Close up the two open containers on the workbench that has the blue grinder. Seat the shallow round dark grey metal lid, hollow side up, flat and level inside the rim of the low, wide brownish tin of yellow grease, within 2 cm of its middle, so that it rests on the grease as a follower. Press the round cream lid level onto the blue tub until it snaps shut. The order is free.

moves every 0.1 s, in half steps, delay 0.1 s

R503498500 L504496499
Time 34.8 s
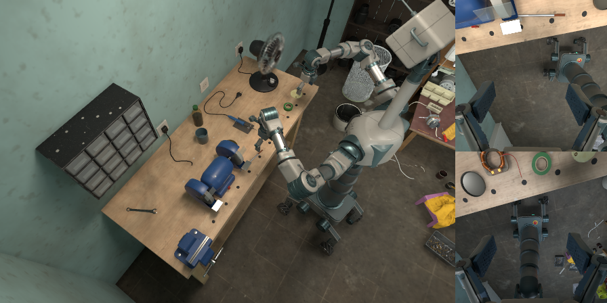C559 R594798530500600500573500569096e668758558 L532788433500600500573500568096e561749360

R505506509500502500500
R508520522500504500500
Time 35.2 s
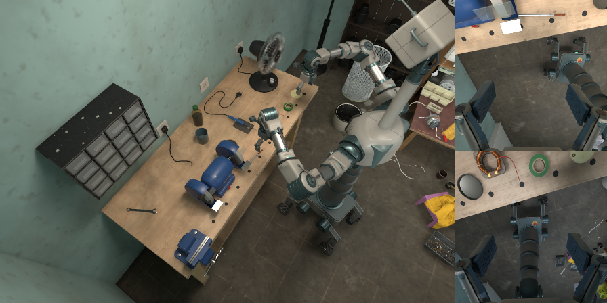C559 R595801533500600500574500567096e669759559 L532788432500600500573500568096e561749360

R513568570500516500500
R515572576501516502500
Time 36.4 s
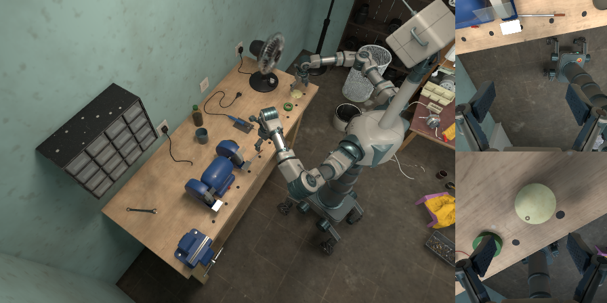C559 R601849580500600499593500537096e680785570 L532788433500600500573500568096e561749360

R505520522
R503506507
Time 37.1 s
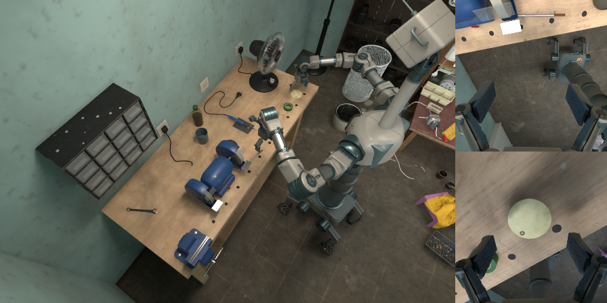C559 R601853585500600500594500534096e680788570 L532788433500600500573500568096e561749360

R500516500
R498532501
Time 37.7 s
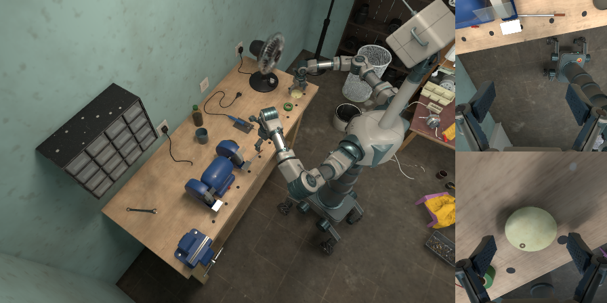C559 R601863585501600500594499534096e678793569 L532788433500600500573500568096e561749360

R503512500
hold
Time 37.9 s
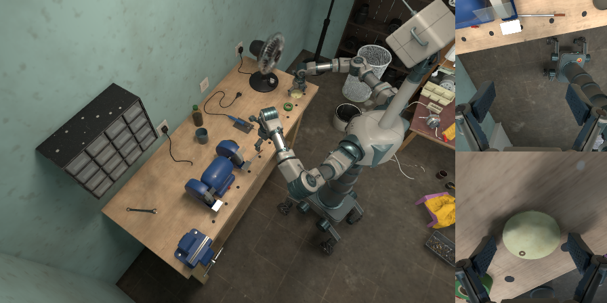C559 R600866585501600500594499534096e677795569 L532788433500600500573500568096e561749360

R504496499
R504496499500500500470
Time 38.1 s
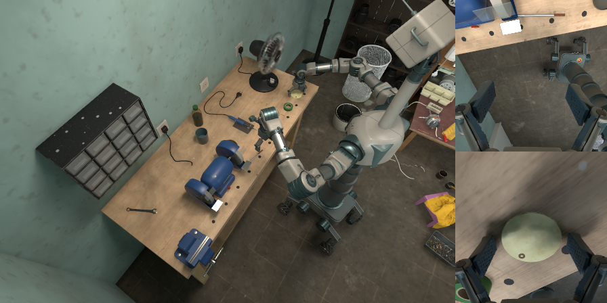C559 R600868585501600500594499534096e677795569 L532788433500600500573500568096e561749360

hold
hold
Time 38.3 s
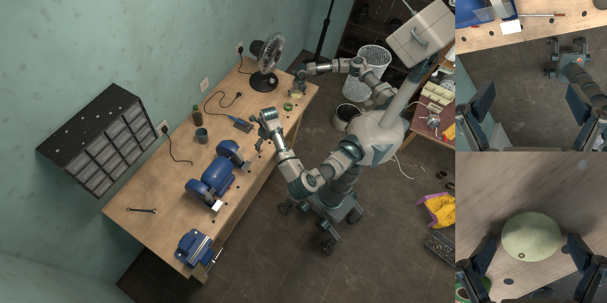C559 R601867585501600500594499534094e677795569 L532788433500600500573500568096e561749360

hold
hold
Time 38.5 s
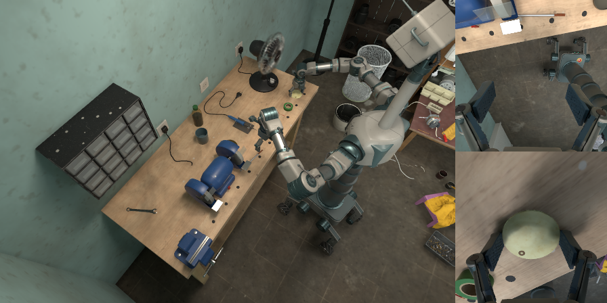C559 R600865585500600501594500534076e677794569 L532788432500600500573500568096e561749360

R507516502498500501500
hold
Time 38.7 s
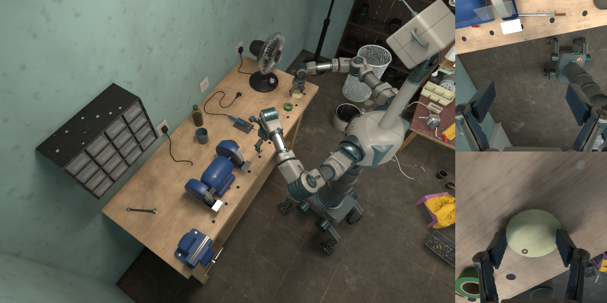C559 R600865585501600501594499534070e677794569 L532788432500600500573500568096e561749360

hold
hold
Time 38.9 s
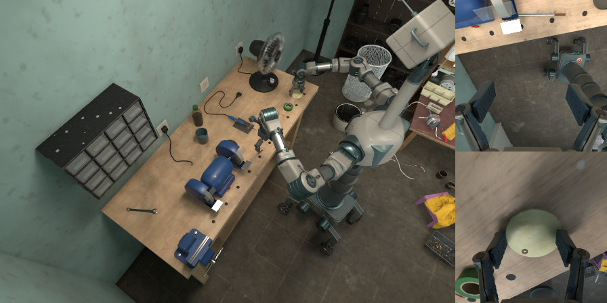C559 R600865585501600501594498534070e677794569 L532788432500600500573500568096e561749360

R507514502498500501490
R507508502497500503510
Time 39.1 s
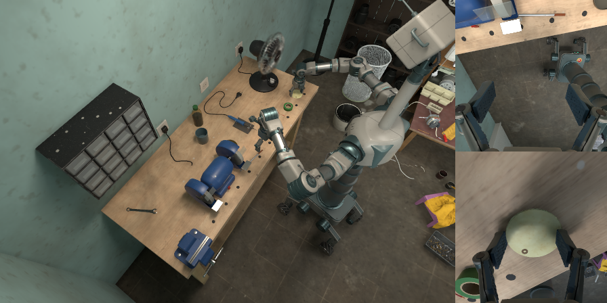C559 R600865585501600501594498534070e677794569 L532788432500600500573500568096e561749360

R507502502
R507498502
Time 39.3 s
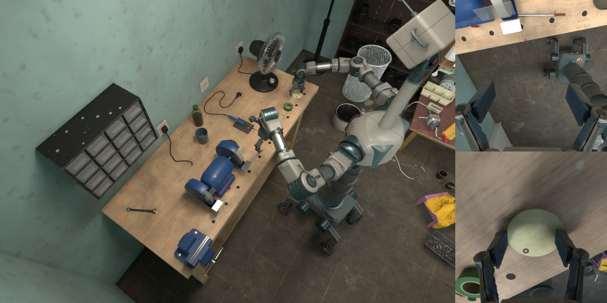C559 R600865585502600500594498534074e677794569 L532788433500600500573500568096e561749360

R503488500500500503509
hold
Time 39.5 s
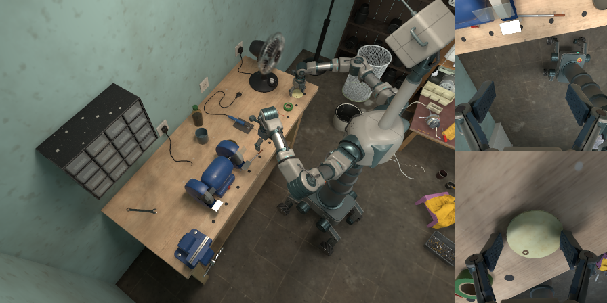C559 R601865585501600500594499534083e678795569 L532788433500600499573500568096e561749360

R503494497
hold
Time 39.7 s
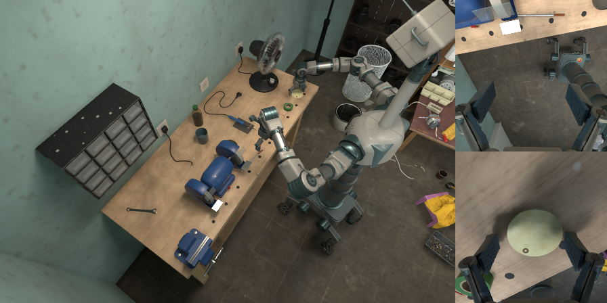C559 R601865585501600500594500534089e678794569 L532788433500600500573500568096e561749360

hold
R503504500
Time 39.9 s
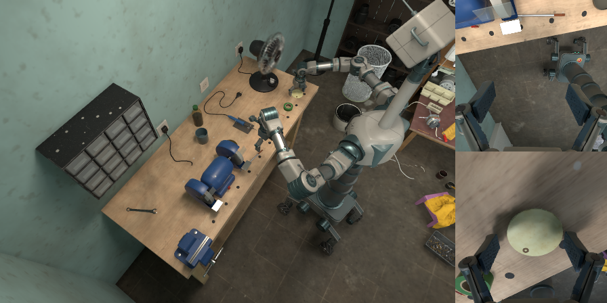C559 R601865585500600500594500534089e678794569 L532788433500600500573500568096e561749360

R504510499
R504512499
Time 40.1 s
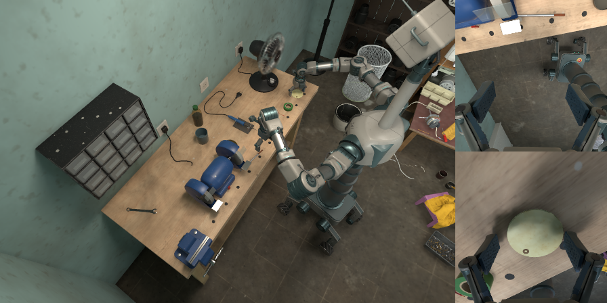C559 R601866585500600500594500534089e678794569 L532788433500600500573500568096e561749360

R504510499
hold
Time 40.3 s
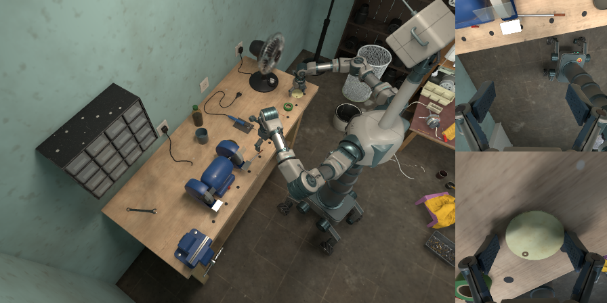C559 R601867585500600500594500534090e678795569 L532788433500600500573500568096e561749360

hold
hold
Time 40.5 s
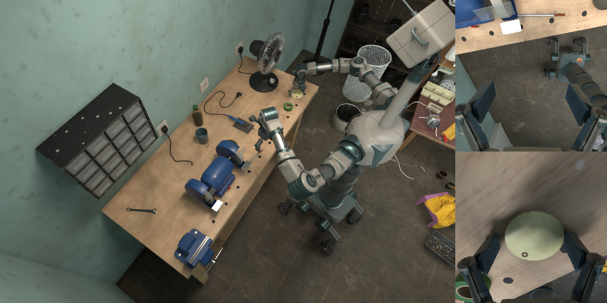C559 R601867585501600500594499534090e678795569 L532788433500600500573500568096e561749360

R503496500
R503490500
R507492502
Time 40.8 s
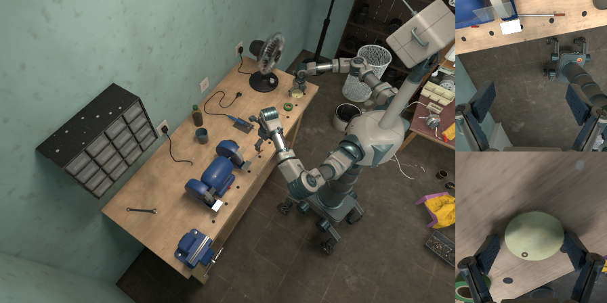C559 R601867585501600500594499534090e678795569 L532788433500600500573500568096e561749360

R510494502
R508500501
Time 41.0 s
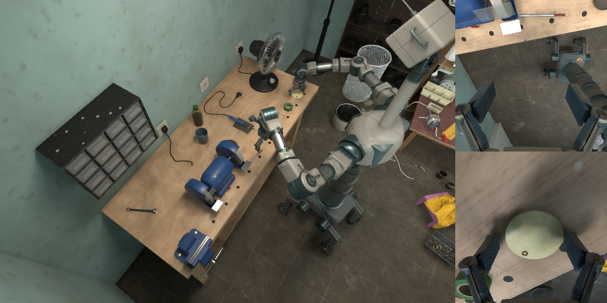C559 R601866585501600500594499534089e678795569 L532788433500600500573500568096e561749360

R506504501
R504506499
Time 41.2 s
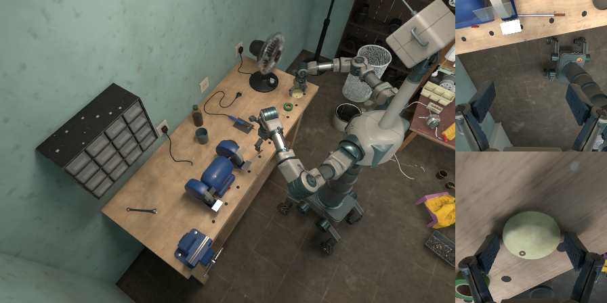C559 R602866586500600500594500534089e679795570 L532788433500600500573500568096e561749360

R503504500
hold
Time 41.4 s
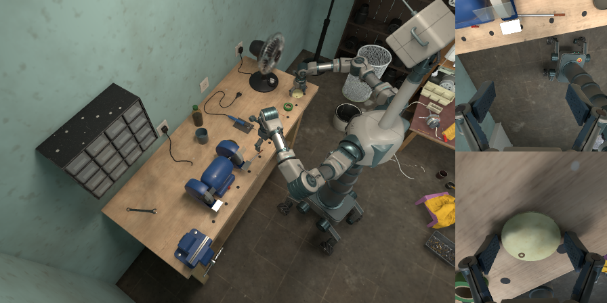C559 R602867586500600500594500534089e679795570 L532788433500600500573500568096e561749360

hold
hold
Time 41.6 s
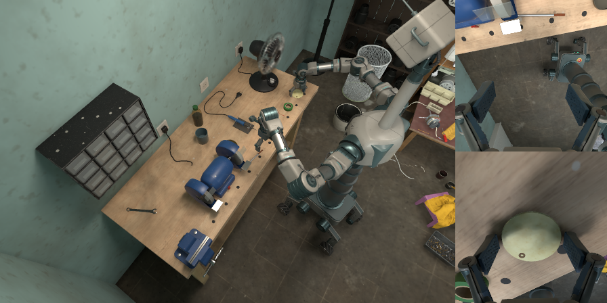C559 R602867586500600500594500534089e679795570 L532788433500600500573500568096e561749360

R504502499502500499494
R504500499
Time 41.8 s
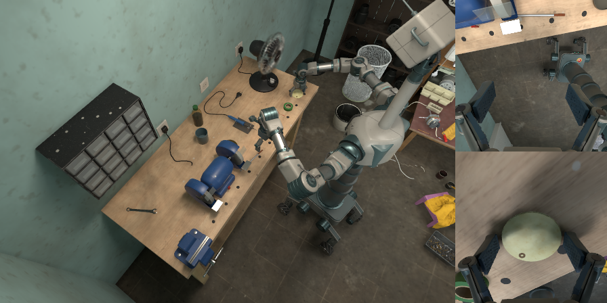C559 R602867586500600500594500534090e679795570 L532788433500600500573500568096e561749360

hold
hold
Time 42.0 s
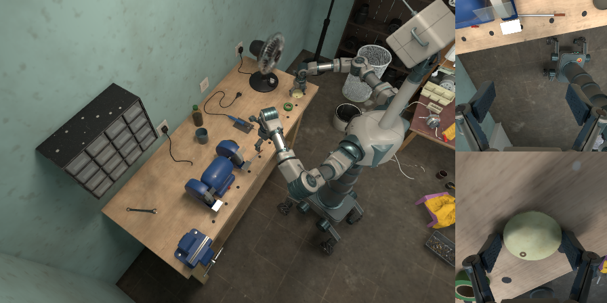C559 R602867586499600500594501534085e679795570 L532788433500600500573500568096e561749360

R506504501500500497492
hold
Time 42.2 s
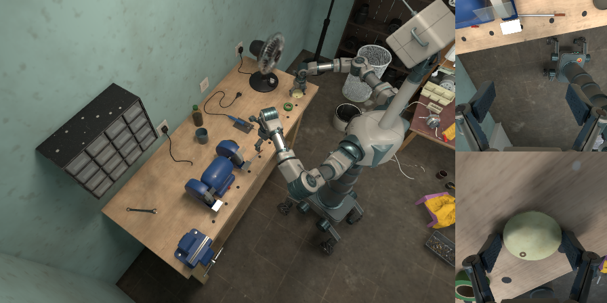C559 R601867585499600500594501534084e679795570 L532788433500600500573500568096e561749360

hold
hold
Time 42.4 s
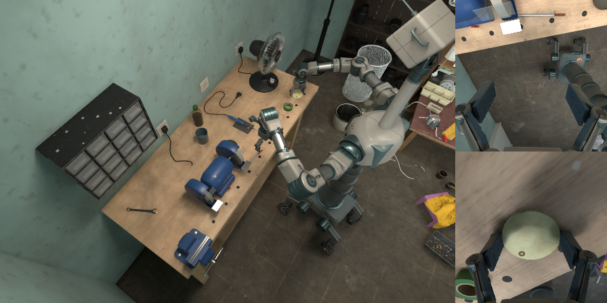C559 R601866585499600500594501534080e679795570 L532788433500600500573500568096e561749360

R507506502500498497490
hold
